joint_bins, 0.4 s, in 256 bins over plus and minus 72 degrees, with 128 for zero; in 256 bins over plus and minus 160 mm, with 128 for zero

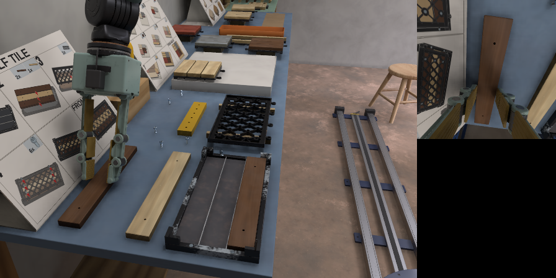R joints -2 63 83 43 41 58, 929 181 1, 0 44 -90, -100 1 0, 44. Torso joints 228. Camera 563 777 452, 18 -85 -50, -98 -21 -1

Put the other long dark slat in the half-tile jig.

128 119 136 128 128 129 50 128
